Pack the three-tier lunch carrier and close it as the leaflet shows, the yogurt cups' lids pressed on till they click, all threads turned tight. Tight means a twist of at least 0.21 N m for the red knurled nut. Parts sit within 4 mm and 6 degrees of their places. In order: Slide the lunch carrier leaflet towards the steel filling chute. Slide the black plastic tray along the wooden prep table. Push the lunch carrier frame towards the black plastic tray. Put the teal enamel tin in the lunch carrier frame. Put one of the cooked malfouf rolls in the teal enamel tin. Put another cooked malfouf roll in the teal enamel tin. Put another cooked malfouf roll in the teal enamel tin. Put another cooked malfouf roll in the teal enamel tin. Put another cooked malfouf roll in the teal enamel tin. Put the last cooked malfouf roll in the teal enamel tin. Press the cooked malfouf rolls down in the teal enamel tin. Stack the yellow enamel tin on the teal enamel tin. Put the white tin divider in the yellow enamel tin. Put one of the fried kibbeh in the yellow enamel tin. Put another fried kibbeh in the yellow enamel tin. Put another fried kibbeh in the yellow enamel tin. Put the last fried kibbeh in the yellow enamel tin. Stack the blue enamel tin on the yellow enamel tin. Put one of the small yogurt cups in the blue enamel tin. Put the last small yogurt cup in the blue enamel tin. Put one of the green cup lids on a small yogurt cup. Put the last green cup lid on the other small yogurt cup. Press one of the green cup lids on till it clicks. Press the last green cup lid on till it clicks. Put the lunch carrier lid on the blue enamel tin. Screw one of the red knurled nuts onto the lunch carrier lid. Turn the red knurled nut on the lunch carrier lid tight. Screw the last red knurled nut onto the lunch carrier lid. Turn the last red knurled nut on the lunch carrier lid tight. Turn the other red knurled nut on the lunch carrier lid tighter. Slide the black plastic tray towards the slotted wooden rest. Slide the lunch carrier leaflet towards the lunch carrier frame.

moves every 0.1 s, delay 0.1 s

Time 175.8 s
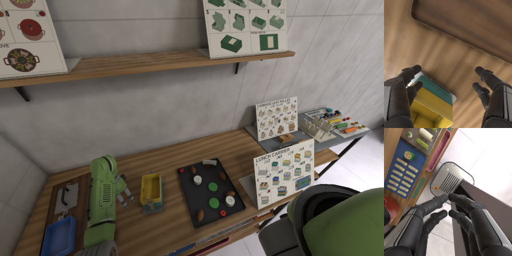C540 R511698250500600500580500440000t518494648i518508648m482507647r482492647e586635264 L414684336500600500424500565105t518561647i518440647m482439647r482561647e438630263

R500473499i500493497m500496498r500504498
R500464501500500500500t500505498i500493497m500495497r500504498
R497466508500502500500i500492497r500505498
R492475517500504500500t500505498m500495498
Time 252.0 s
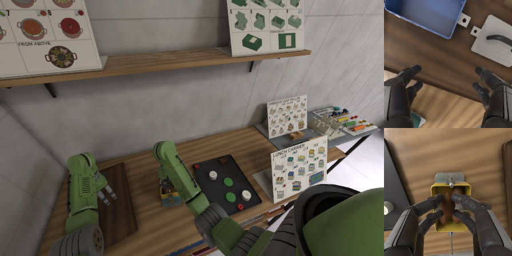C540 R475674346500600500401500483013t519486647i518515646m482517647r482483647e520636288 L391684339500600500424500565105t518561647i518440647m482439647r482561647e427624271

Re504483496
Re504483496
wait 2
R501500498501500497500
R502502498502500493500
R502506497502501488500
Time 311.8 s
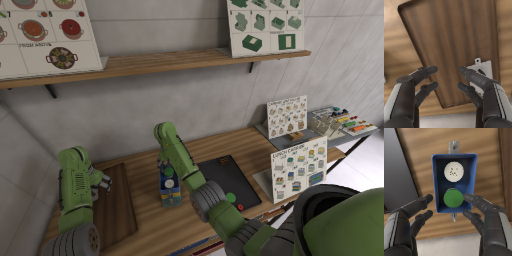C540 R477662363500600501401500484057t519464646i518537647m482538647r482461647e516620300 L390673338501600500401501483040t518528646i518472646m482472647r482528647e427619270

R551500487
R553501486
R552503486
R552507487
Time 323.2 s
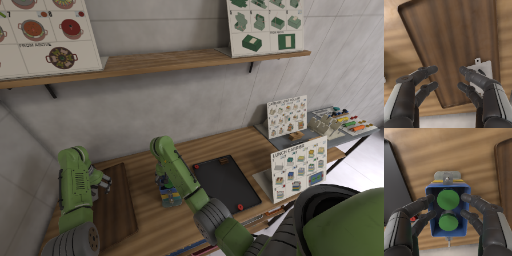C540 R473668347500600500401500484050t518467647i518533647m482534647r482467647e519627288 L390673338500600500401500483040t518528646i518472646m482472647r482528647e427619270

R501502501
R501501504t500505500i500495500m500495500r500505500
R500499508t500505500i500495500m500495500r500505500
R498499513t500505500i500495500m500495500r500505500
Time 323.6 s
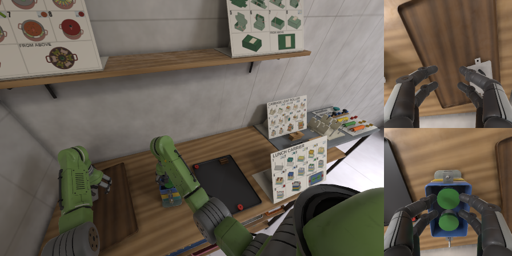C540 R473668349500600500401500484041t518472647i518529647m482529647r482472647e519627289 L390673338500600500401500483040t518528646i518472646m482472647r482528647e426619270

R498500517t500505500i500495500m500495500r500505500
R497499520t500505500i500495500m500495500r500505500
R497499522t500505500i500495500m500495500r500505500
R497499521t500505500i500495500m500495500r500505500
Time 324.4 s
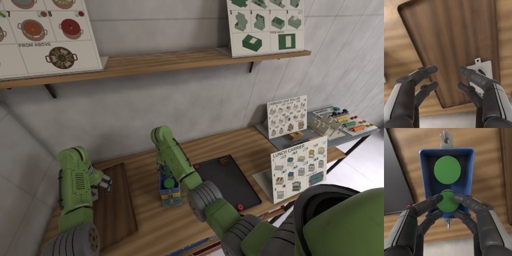C540 R471669364500600500401500484017t518485646i518517647m482518647r482483647e514622301 L390673338500600500401500483040t518528646i518472646m482472647r482528647e427619270

R501506501t500505500i500495500m500495500r500505500
R501506499t500505500i500495500m500495500r500505500
R501505499t500505500i500495500m500495500r500505500
R501504499t500505500i500495500m500495500r500505500
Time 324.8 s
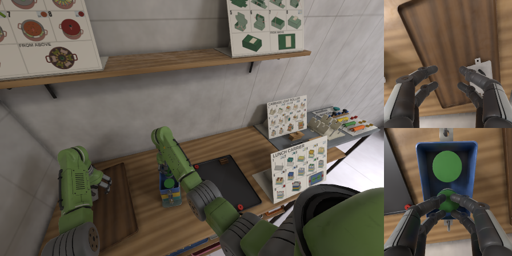C540 R470671365500600500401500484005t518491647i518512647m482512647r482489647e514622302 L390673338500600500401500483040t518528646i518472646m482472647r482528647e427619270

R501503499t500505500i500495500m500495500r500505500
R502504498t500503500i500495500m500495500r500505500
Rt500506497i500491496m500491496r500509496
Rt500520488i500471483m500472483r500528483
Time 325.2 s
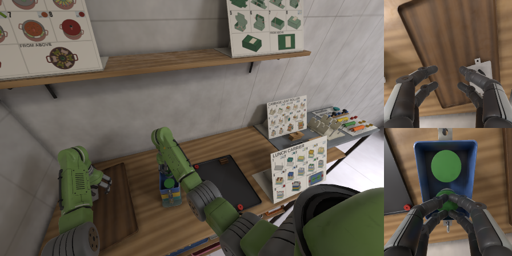C540 R470672366500600501401500484000t518495647i518508647m482507647r482493647e514623302 L390673338500600500401500483040t518528646i518472646m482472647r482528647e427619270

Rt500531478i500457466m500458466r500542466
Rt500534475i500454461m500455461r500545461
Rm500456462
hold
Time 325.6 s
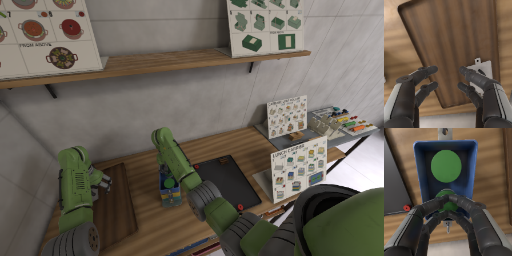C540 R470672365500600500401500484000t518498645i518507646m482505645r482496645e514623302 L390673338500600500401500483040t518528646i518472646m482472647r482528647e427619270

R503505499t501532476
R502509499r500543462
R503512499
R503515499
R503513499
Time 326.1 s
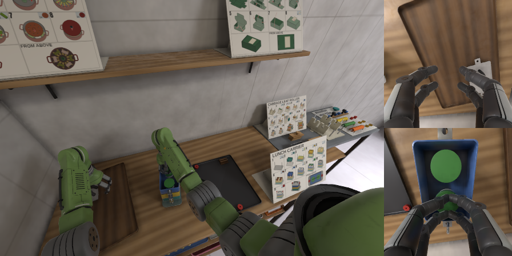C540 R470673366499600501401499484000t518498645i518507645m482505645r482496645e513623303 L389673338500600500401500483040t518528646i518472646m482472647r482528647e426619271

R503509499
R503505499
R503502499
R503501498
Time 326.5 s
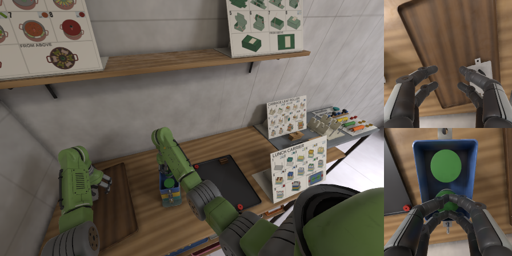C540 R470673366499600500401499484000t518498645i518507645m482505645r482496645e513622303 L390673338500600500401500483040t518528646i518472646m482472647r482528647e426619271

R503501498
hold
hold
hold
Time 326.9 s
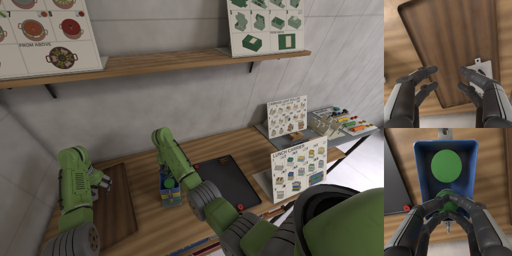C540 R470672365500600500401500484000t519498645i518507645m482505645r482496645e514623302 L390673338500600500401500483040t518528646i518472646m482472647r482528647e427619270

hold
R502496499
R502491498
R503489492t500529478i500457465m500459466r500541466
R504491484t500523484i500464474m500466475r500534475
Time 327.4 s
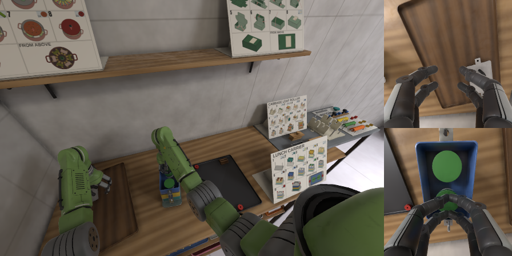C540 R471670365500600500401500484000t519498645i518507646m482505645r482496645e514622301 L390673338500600500401500483040t518528646i518472646m482472647r482528647e427619270

R505494474t500517488i500472482m500474482r500526482
R506498466t500510493i500481489m500483489r500517489
R507500466t500504497i500491496m500493496r500507496
R506501473t500499500i500499500m500501500r500499500
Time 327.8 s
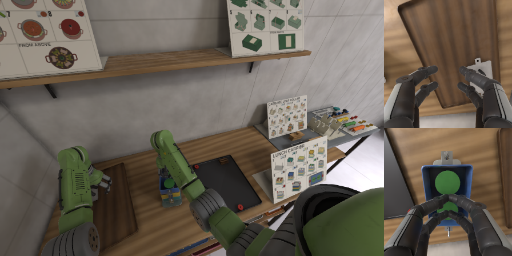C540 R472668355500600501401500484000t519496645i518506645m482505645r482495645e517626294 L390673338500600500401500483040t518528646i518472646m482472647r482528647e427619270

R504505484t500499500
R502510493t500500499i500499499
R501511498i500499499m500499499r500501499
R500508499
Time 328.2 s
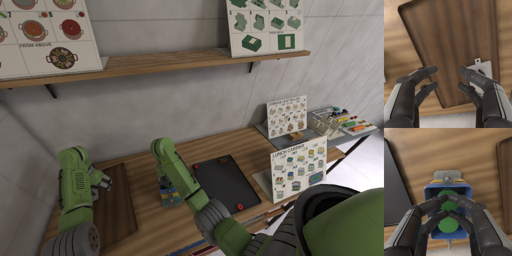C540 R473671348500600501401500484000t519493645i518507646m482507645r482493645e519629289 L389673338500600500401500483040t518528646i518472646m482472647r482528647e426619271

Rt500494501i500504501m500505501r500495501
Rt500498501i500502502m500502502r500498502
Ri500501502
R502502499t500500501r500500501
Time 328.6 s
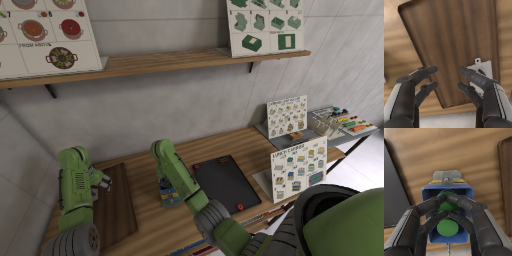C540 R473672347500600500401500484000t518491645i518507645m482509645r482492645e519630288 L390673338500600500401500483040t518528646i518472646m482472647r482528647e426619270

Rt500501501i500499501m500498501r500502501
Rt500502501i500499501m500497501
Rt500503500i500498500m500497500r500503500
R502507499t500500499i500499499m500499499r500501499
R502511499t500514493i500480489m500479489r500521489
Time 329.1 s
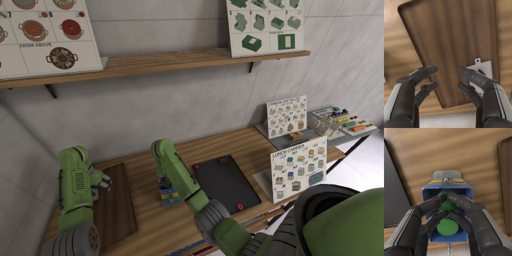C540 R473672348500600501401500484000t519492647i518506647m482507647r482493647e519630289 L390673338500600500401500483040t518528646i518472646m482472647r482528647e426619271

R502514499t500526484i500463474m500463474r500537474
R502516499t500534476i500455461m500454461r500546461
R501513499i500457462
R501509499i500457463
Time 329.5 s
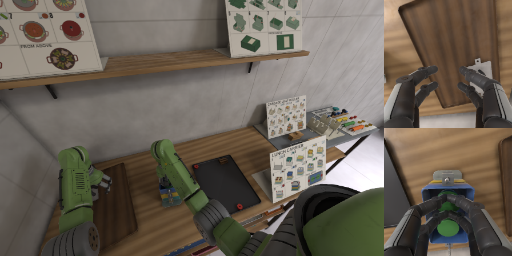C540 R472673349499600501401500484000t519494644i518503645m482505645r482496645e518630290 L389673339500600500401500483040t518528646i518472646m482472647r482528647e425619272

R501505498t499532478m500456463r500544463
R501501498499500500500
R501500498
Rt500532478
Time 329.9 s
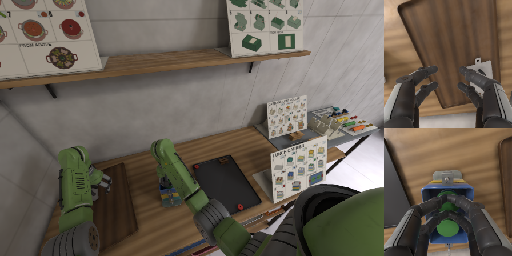C540 R473672348500600500401500484000t518495644i518503645m482505645r482496645e519630289 L390673338500600500401500483040t518528646i518472646m482472647r482528647e426619270

hold
hold
hold
hold
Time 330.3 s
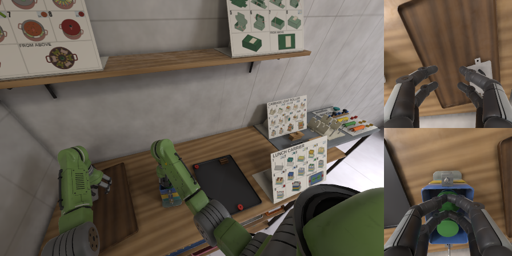C540 R473673347500600500401500484000t518495645i518503645m482505645r482496645e519630289 L390673338500600500401500483040t518528646i518472646m482472647r482528647e426619270

R501495499t500531478i500457463r500543463
R501489499t500522486i500468476m500467476r500532476
R501479501t500501497i500495494m500493494r500506494
R501474504t500485501i500516501m500515501r500485501
R499477515t500484502i500518502m500517502r500483502e492477515 Le499501501
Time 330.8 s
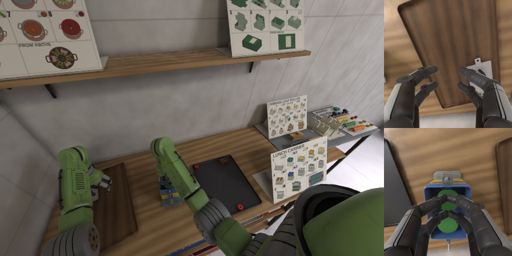C540 R473668347500600500401500484000t519494645i518504645m482505645r482495645e519628289 L390673338500600500401500483040t518528646i518472646m482472647r482528647e427619270

R496485526e489478523
R495488533e487480528
R495491534
R496493526
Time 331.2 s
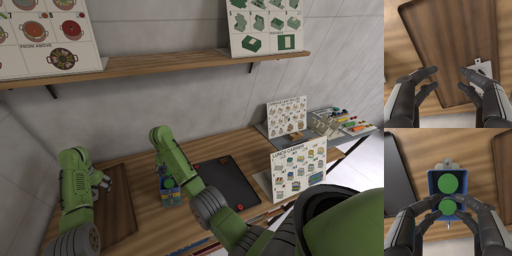C540 R471661358500600499401500484026t519478646i518520646m482521647r482479647e515619298 L390673338500600500401500483040t518528646i518472646m482472647r482528647e426620270

R499495515
R501497506
hold
hold
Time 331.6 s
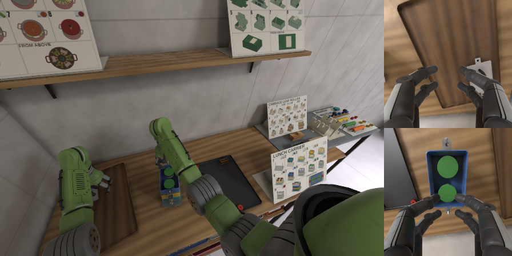C540 R470659365500600499401500484028t519478647i518521646m482522647r482478647e513615303 L390673338500600500401500483040t518528646i518472646m482472647r482528647e427620270

hold
hold
hold
R507499500t500501500i500499500m500498500r500502500
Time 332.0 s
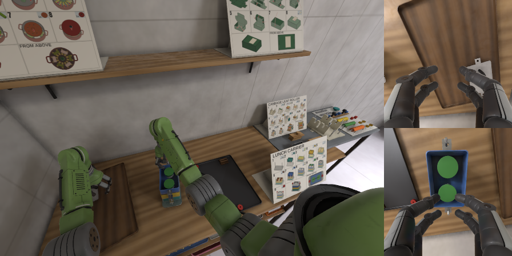C540 R470659366500600500401500484028t519478647i518521646m482522647r482478647e513615304 L390673338500600500401500483040t518528646i518472646m482472647r482528647e426620270

R515499500m500499500r500501500
R527498501
R538498502
R547498503
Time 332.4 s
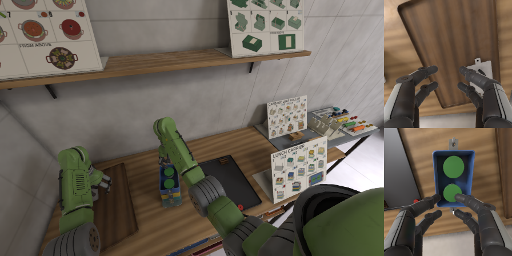C540 R476659366500600500401500484026t519479647i518521646m482521647r482479647e516616302 L390673338500600500401501483040t518528646i518472646m482472647r482528647e427620270

R552499504
R553499505i500501500
R553499505
R553499504
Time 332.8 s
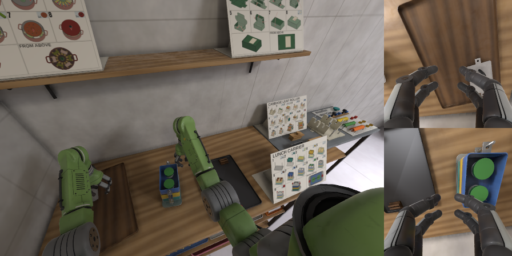C540 R497658368499600500401499484026t519479647i518521646m482521647r482479647e526618300 L390673338500600500401500483040t518528646i518472646m482472647r482528647e426620270

R552498504
R548498504
R542499503
R530499502
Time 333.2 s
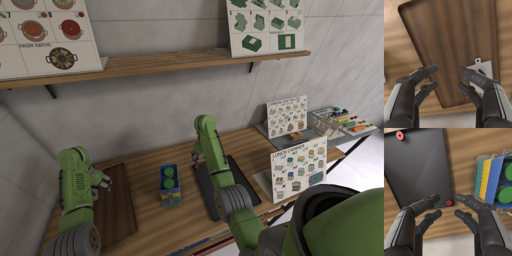C540 R521658370499600500401499484027t519479647i518521646m482521647r482479647e537618298 L389673338500600500401500483040t518528646i518472646m482472647r482528647e426620270

R518499501
R508499500
hold
hold
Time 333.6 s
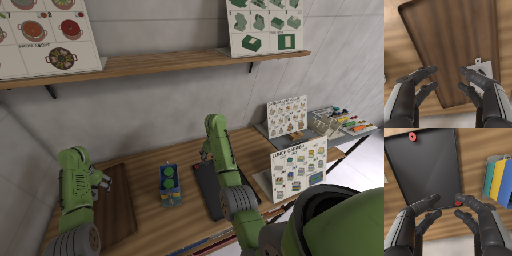C540 R528658371499600500401499484027t519479647i518521646m482521647r482479647e539618298 L389673338500600500401500483040t518528646i518472646m482472647r482528647e426620270

hold
hold
hold
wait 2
B499503499
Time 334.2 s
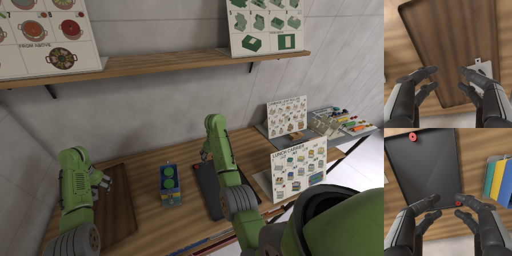C540 R528658371500600500401500484027t519479647i518521646m482521647r482479647e539618298 L389673338500600500401500483040t518528646i518472646m482472647r482528647e426620270

B498512494
B496524487
B493536481
B491546477
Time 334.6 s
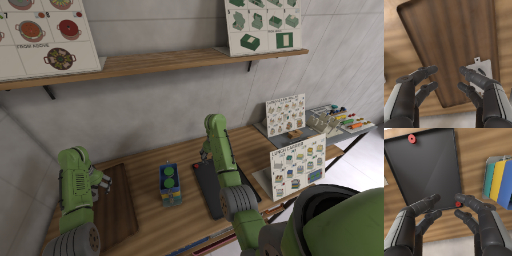C540 R527658370499600500401499484027t519479647i518521646m482521647r482479647e536618296 L388672337500600500401500483040t518528646i518472646m482472647r482528647e424620269

B490552474
B490555472
B490555472
B491551474
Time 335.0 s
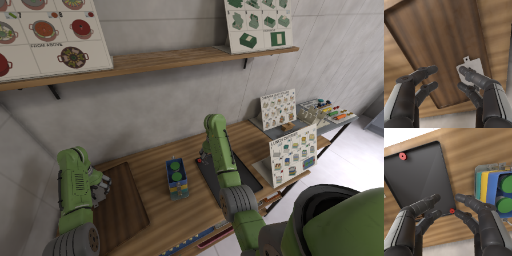C540 R528657371500600500401500484027t519479647i518521646m482521647r482479647e539618298 L389673338501600500401501483040t518528646i518472646m482472647r482528647e427620271

B492544477
B494535482
B496524488
B498511494
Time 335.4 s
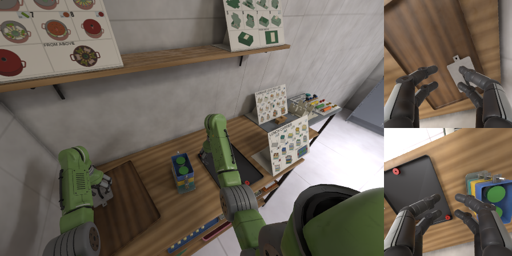C540 R529657372500600500401500484027t519479647i518521646m482521647r482479647e540618298 L390673338501600500401501483040t518528646i518472646m482472647r482528647e427620271

hold
hold
hold
R499499498
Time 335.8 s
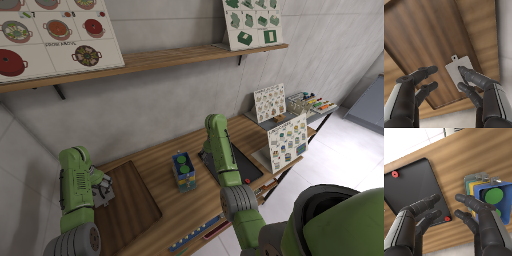C540 R528658371500600500401500484027t519479647i518521646m482521647r482479647e539618298 L390673338500600500401500483040t518528646i518472646m482472647r482528647e426620270

hold
hold
hold
hold
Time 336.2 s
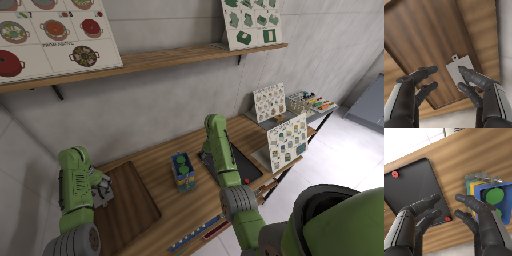C540 R528658371500600500401500484027t519479647i518521646m482521647r482479647e539618298 L390673338500600500401500483040t518528646i518472646m482472647r482528647e426620270

hold
hold
hold
hold
